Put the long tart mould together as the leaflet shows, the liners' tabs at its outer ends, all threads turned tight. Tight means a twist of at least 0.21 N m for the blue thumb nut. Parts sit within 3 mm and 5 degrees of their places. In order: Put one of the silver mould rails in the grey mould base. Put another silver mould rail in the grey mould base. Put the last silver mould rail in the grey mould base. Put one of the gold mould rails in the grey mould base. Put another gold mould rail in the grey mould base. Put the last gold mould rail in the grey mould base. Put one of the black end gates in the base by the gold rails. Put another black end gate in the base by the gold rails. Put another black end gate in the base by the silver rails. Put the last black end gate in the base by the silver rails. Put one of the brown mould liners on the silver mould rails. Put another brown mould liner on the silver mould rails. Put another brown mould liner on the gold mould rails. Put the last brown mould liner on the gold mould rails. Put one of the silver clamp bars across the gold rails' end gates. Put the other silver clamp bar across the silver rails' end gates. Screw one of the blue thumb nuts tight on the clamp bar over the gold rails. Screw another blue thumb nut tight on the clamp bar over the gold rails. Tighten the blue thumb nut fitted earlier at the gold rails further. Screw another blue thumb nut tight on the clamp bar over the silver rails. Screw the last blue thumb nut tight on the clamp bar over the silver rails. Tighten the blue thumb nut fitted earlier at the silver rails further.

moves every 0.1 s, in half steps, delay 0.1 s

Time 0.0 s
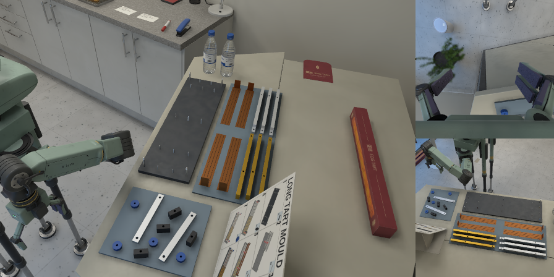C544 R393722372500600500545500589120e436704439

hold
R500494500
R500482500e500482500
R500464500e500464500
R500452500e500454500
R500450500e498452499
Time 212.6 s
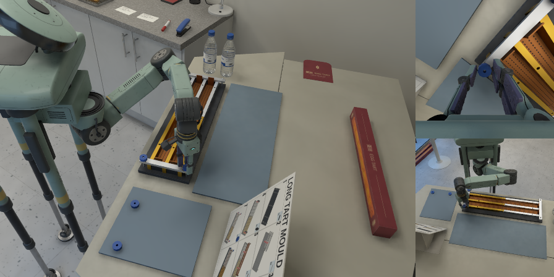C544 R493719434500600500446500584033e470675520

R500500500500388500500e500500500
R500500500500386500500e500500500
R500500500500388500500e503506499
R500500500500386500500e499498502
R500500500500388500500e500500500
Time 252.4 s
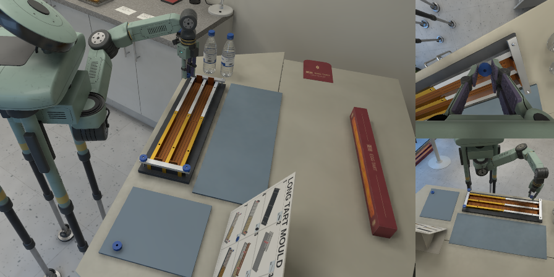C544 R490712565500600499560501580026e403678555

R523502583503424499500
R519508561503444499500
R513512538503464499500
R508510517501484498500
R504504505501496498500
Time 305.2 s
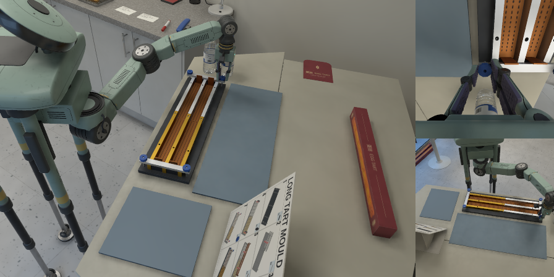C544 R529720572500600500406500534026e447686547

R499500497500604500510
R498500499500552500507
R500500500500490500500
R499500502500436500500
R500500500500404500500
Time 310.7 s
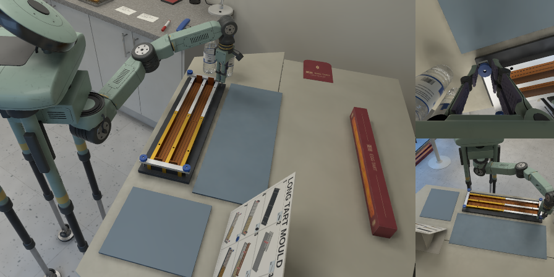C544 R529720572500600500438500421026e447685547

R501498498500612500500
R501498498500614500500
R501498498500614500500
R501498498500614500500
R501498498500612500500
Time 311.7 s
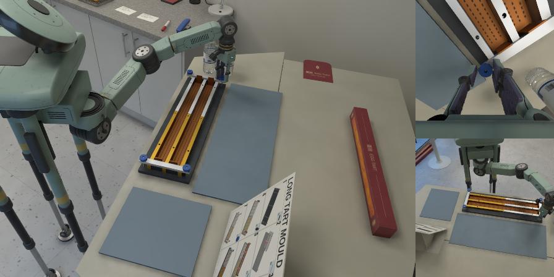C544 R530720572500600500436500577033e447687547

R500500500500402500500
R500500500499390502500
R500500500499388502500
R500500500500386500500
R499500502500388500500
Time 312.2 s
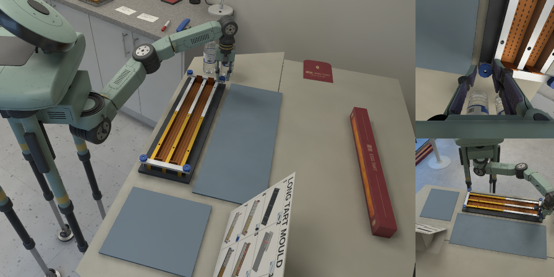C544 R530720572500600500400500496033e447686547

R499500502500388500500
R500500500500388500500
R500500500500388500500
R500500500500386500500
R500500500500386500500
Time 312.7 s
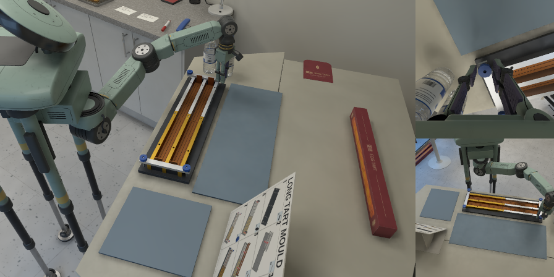C544 R529720572500600500452500412033e447685547

R500500500500386500500
R500500500500390500500
R500500500500388500500
R500498500500386500500
R498498499500388500500
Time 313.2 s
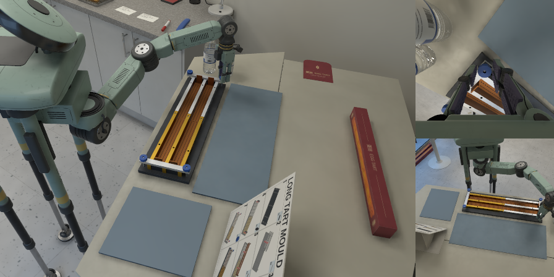C544 R529720572500600500552500415033e446684546

R500500500500386500500e500498500
R500502500500388500500
R500502500500388500500
R500500500500386500500
R500498500500386500500
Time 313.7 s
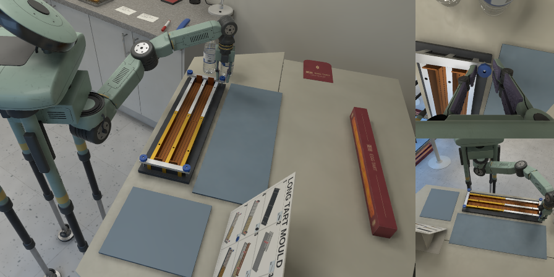C544 R529720572500600500600500502033e446682546

R500498500500386500500
R500500500500384500500
R500502500500388500500
R500500500500386500500
R500498500500396500500
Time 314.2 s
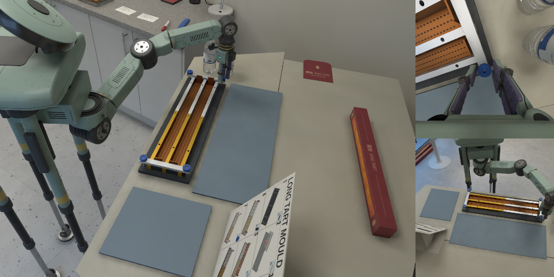C544 R529720572500600500548500588033e446680545

R500498500500434500500
R500500500498476499500
R500502500
R500502500500500500500
hold
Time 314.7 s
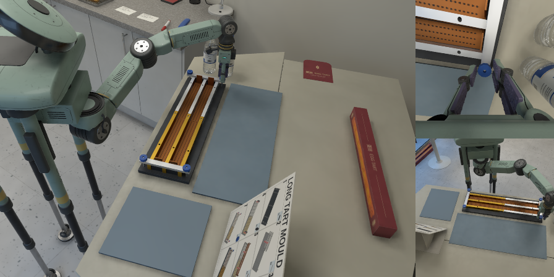C544 R529720572500600500510500600033e445679545

R500500500500500500467
hold
hold
hold
hold
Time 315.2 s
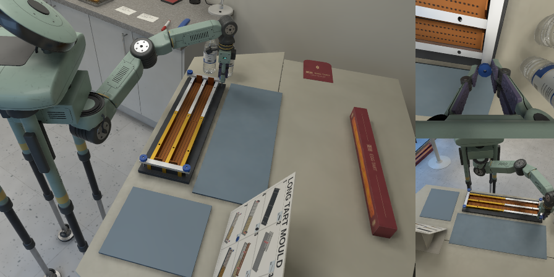C544 R529720572500600500510500600026e445679545

hold
R500500500500508500500
R500500500500546500500
R500500500500588500500
R500500500500608500500
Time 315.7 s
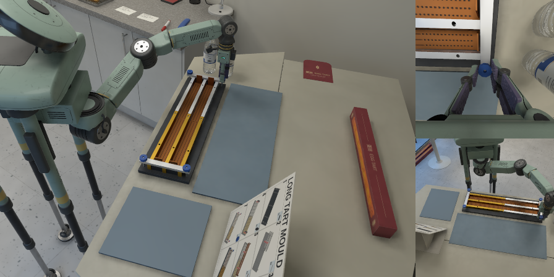C544 R529720572500600500533500595025e446679545

R500500500500612500500
R500500500501612498500
R500500500501614498500
R502500501500614500500
R502498501500612500500
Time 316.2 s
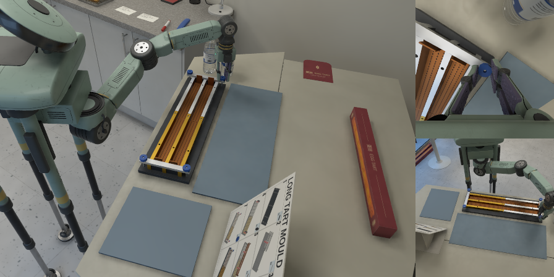C544 R529720572500600500598500519025e446682546

R502498501500612500500
R502498501500610500500
R502498501500610500500
R503498499501616498500
R503498499500612500500
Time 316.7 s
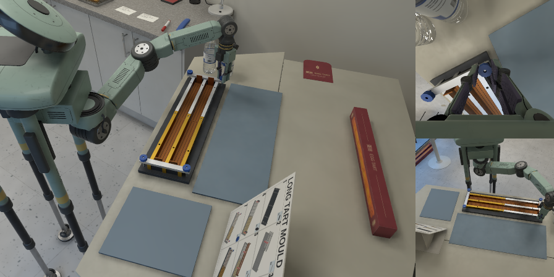C544 R529720572500600500566500425025e446683546

R503498499500608500500
R501498498501592498500
R501498498499576497500
R501498498500568500500
R501498498500566500500
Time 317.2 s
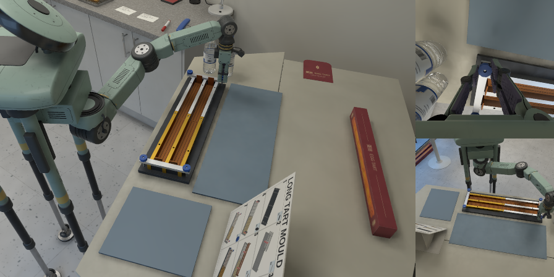C544 R529720573500600500487500401025e446685547

R501498498500564500500
R501498498500564500500
R501498498500566500500
R501498498500566500500
R501498498500566500500
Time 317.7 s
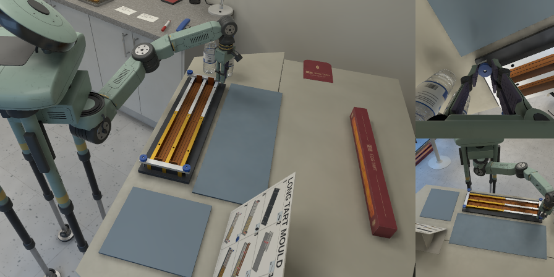C544 R529721573500600500433500426025e447685547

R501498498500564500500
R501498498500566500500
R501498498500566500500
R499498497500566500500
R499498497500562500500
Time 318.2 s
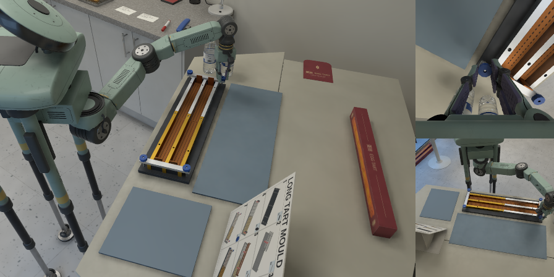C544 R529721573500600500403500476025e447686547

R499498497500548500500
R499498497500534500500
R500500500500494500500
hold
hold
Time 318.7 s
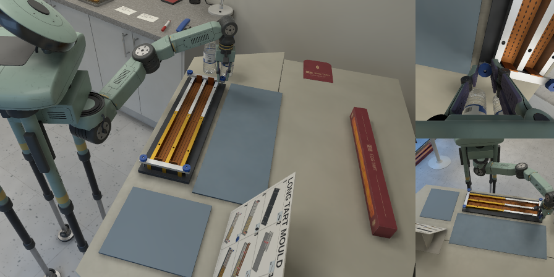C544 R529721572500600501400500499025e447686547

hold
hold
R500500500500512500500
R500500500500528500500
R500500500500538500500
R500500500500540500500
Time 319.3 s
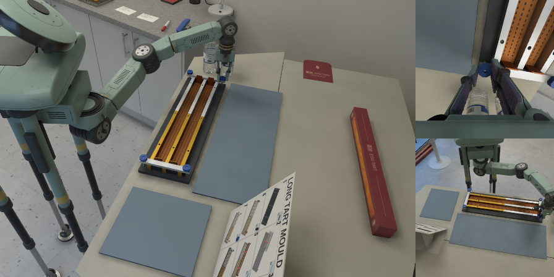C544 R529721572500600500401500510025e447686547

R500498500500540500500
R500498500501540498500
R500498500501540498500
R499498502501538498500
R499498502501526498500
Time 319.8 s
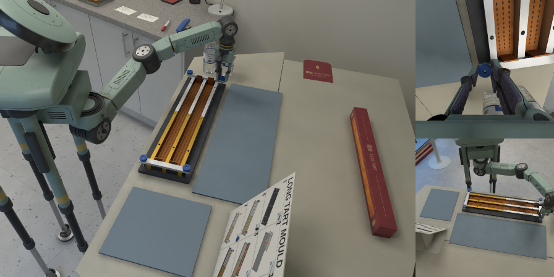C544 R529721572499600500410499544025e447687547

hold
hold
hold
R500500500500500500500
hold
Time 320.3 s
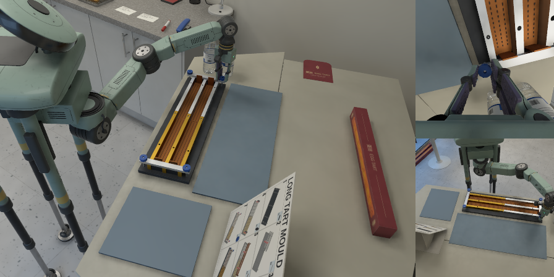C544 R529721572499600500414499550025e447687547

hold
hold
R500500500500500500510
R500500500500500500507
hold
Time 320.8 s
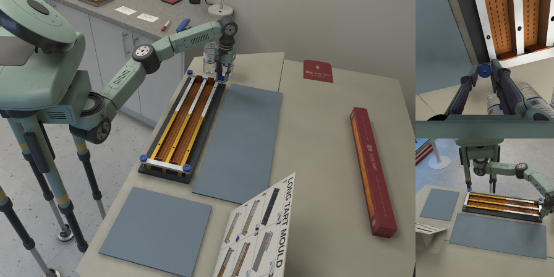C544 R529721572499600500414500550027e447687547

hold
hold
hold
hold
hold
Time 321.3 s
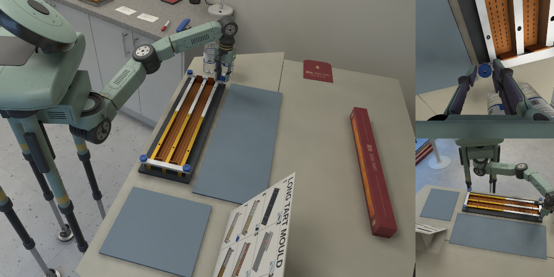C544 R529721572499600500414499550033e447687547

R499480502501498498500
R498462503502490497500
R491460503501466498500
R485476504500440500500
R481488507500422500500
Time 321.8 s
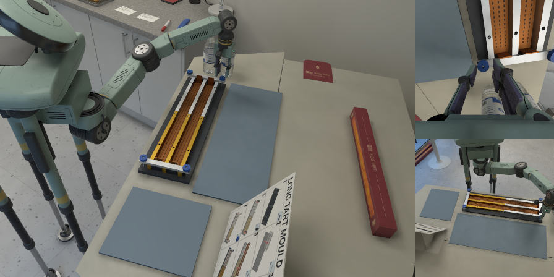C544 R528714573500600501406500535033e447684546

R478492507498416499500
R477494506498414499500
R478496504500416500500
R478500504500416500500
R478500504498414499500
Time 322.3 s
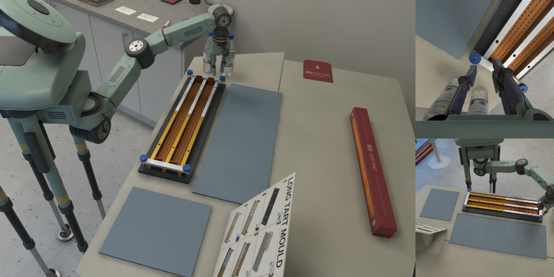C544 R522712574500600501409501460033e441682548

R477500506498412499500
R478500507500414500500
R478500507499416502500
R477500506497414501500
R477500506498414499500
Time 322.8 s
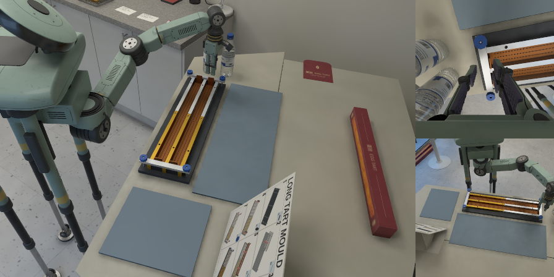C544 R516712576500600500466500406033e435680551

R479500505500416500500
R479500505500416500500
R478500504500414500500
R477500506498412499500
R478500507498414499500
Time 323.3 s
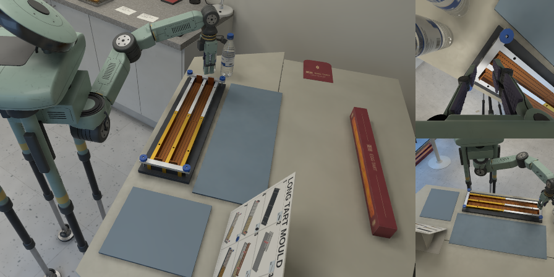C544 R510712577501600500543500410033e428678552

R478500507498414499500e478496504
R477500506500416500500e479510510
R478500504499414502500
R478502504499412502500e482502505
R479500505500414500500e479498503
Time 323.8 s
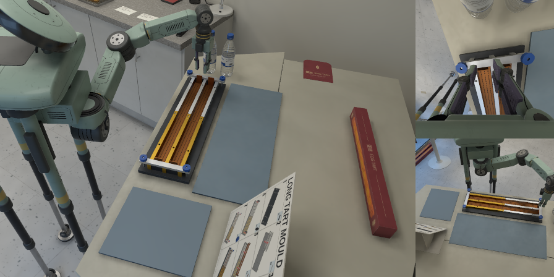C544 R504713579501600500595500468033e422678553

R478500507498416499500e478502504
R477500506498416499500e479502505
R477500506500414500500e478508507
R479500505500416500500
R479500505497414501500e482502502
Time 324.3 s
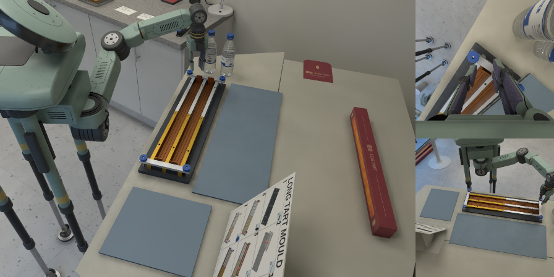C544 R498713580501600501589499545033e416678555

R477502506497414501500e482500502
R477502506500414500500e481504504
R479502505500418500500e479500503
R482506505500426500500
R486512503500446500500
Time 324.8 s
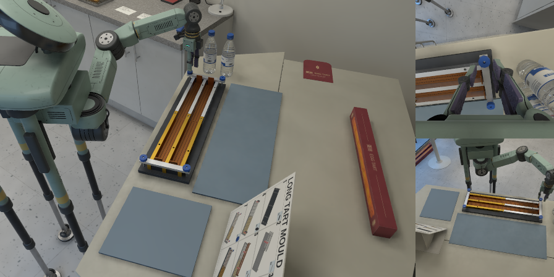C544 R493713582501600501532499595033e410679555

R491518503500466500500
R497516501
R500516500498496499500
R500520500
R499526502
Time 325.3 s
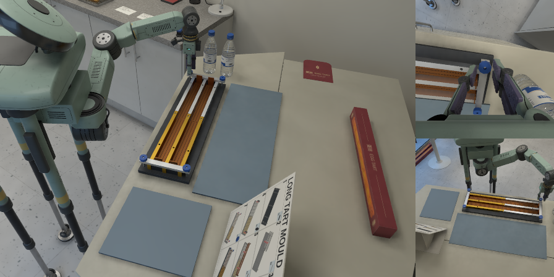C544 R491717582501600500511500599033e407679556

R500518500
hold
hold
hold
R500500500500500500467
hold
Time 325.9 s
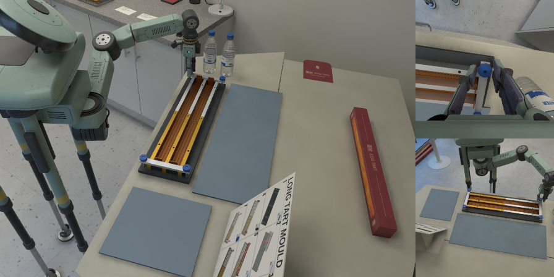C544 R491720582501600500511500599033e406680556

hold
hold
hold
hold
hold
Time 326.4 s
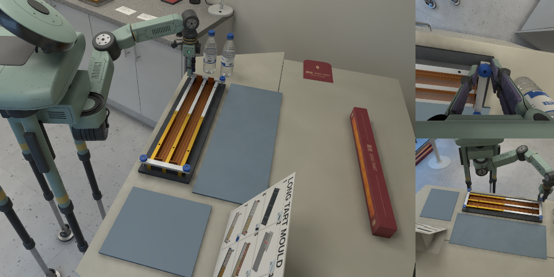C544 R491720582501600500511500599026e406680556

hold
R500500500502524501500
R500500500502568501500
R500500500502602501500
R500500500500612500500
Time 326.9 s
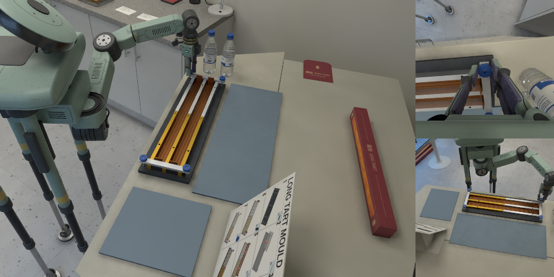C544 R491720582501600500542500591025e407681557

R500500500500612500500
R500500500502612501500
R500500500502598501500
R500500500500568500500
R500500500500548500500
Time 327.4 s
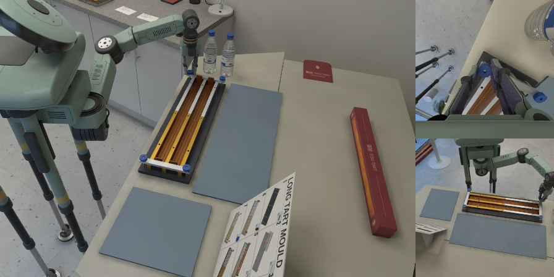C544 R491720582500600500598500519025e408686558

R500500500500540500500e499492497
R500500500500538500500
R500500500502536501500
R500500500502554501500
R500500500500584500500
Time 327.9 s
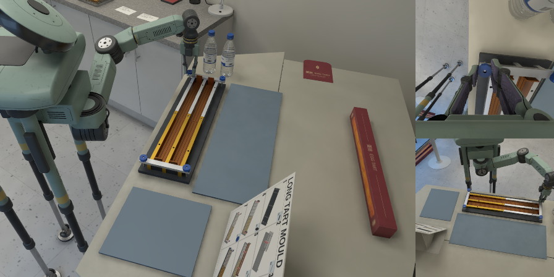C544 R491720582500600500598500480025e408685558

R500500500500604500500
R500500500500612500500e498488496
R500500500500614500500
R500500500500612500500
R500500500502606501500
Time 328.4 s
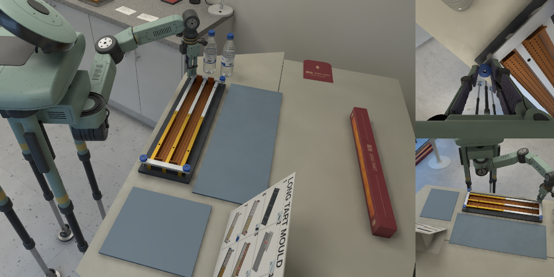C544 R491720582501600500540500408025e408685558

R498500499502584501500e501494498
R498500499502570501500e499480494
R498500499502566501500
R498500499500558500500
R498500499500540500500
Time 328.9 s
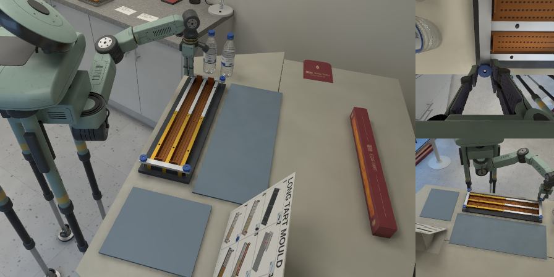C544 R491720582500600500469500405025e408685558

R498498499500526500500
R498498499500522500500
R498498499500522500500
R498498499500522500500
R498498499502522501500
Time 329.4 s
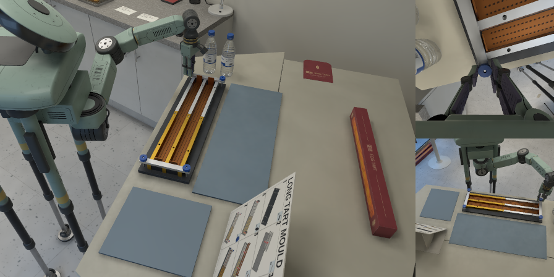C544 R491720582500600500447500415025e408686558

R498498499502522501500
R498498499500522500500
R498498499500522500500
R498498499500522500500
R498498499500522500500e501492498
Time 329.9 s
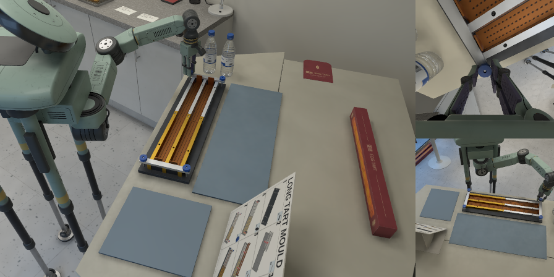C544 R491721582500600500431500427025e408687559

R498498499500522500500e496484495
R498498499500522500500e496482495
R498498499500522500500
R498498499500522500500
R500500500500498500500
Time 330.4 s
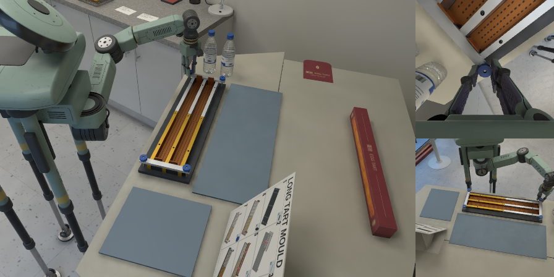C544 R491721582500600500419500442025e408684558

hold
hold
hold
hold
R500500500500516500500
R500500500500530500500
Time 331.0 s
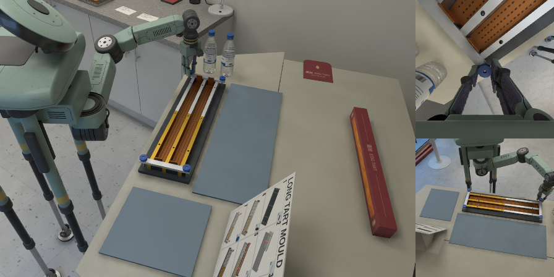C544 R491720582500600500420500440025e408684558

R500500500500538500500
R499500502500542500500
R499500502500544500500
R500500500501542503500
R500498500501540503500
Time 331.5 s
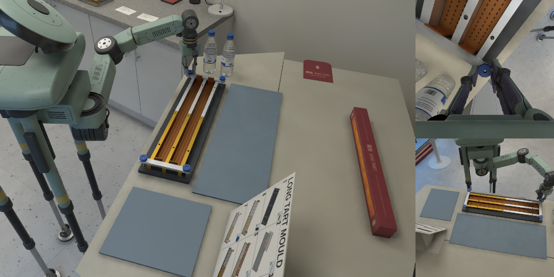C544 R491721582502600500405502470025e407686559

R500498500501538503500
R500500500501526503500
hold
R500500500502506501500
hold
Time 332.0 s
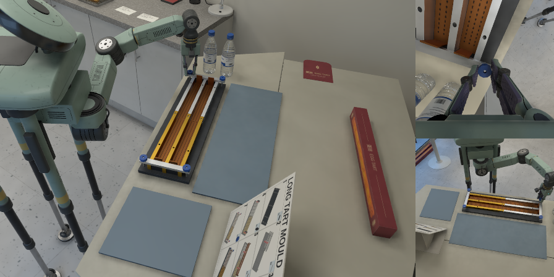C544 R491721582501600500401501490025e408687559

hold
R500500500500502500510
R500500500500502500507
hold
hold
